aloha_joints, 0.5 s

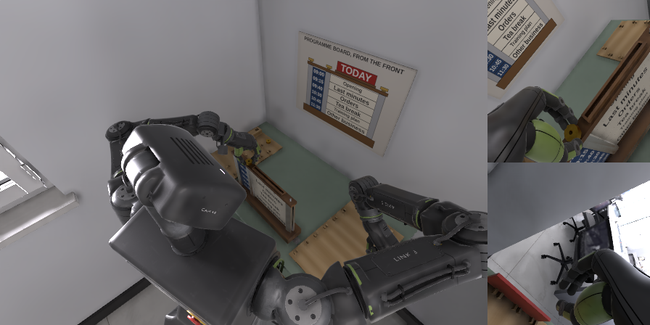R joints 102 45 -129 105 -82 104 -23, 334 -330 140, -38 5 -92, -32 -95 8, 13, tips 15 33 124, 24 61 125, 6 60 125, -10 40 66, -21 39 60. L joints 82 61 -78 125 75 -62 25, 425 154 249, 0 1 -100, -74 67 1, 19, tips 17 -31 124, 23 -64 125, 6 -64 125, -10 -40 58, -21 -40 53. Torso joints 427. Base. Camera -80 -245 939, 52 44 -73, 53 -84 -12
[1.433, 1.064, -1.369, 2.187, 1.302, -1.085, 0.431, 0.19, 0.017, -0.031, 0.124, 0.023, -0.064, 0.125, 0.006, -0.064, 0.125, -0.010, -0.040, 0.058, -0.021, -0.040, 0.053, 1.783, 0.785, -2.259, 1.832, -1.431, 1.817, -0.394, 0.13, 0.015, 0.033, 0.124, 0.024, 0.061, 0.125, 0.006, 0.060, 0.125, -0.010, 0.040, 0.066, -0.021, 0.039, 0.060, 0.427, 0.000, 0.000, 0.000]

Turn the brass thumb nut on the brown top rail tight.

[1.349, 0.933, -1.250, 1.813, 1.930, -1.275, -0.804, 0.04, 0.015, -0.043, 0.121, 0.022, -0.058, 0.124, 0.006, -0.058, 0.123, -0.010, -0.041, 0.056, -0.021, -0.041, 0.051, 1.780, 0.784, -2.259, 1.830, -1.433, 1.815, -0.394, 0.13, 0.015, 0.033, 0.124, 0.024, 0.061, 0.125, 0.006, 0.061, 0.126, -0.010, 0.040, 0.066, -0.021, 0.039, 0.060, 0.428, 0.000, 0.000, 0.000]
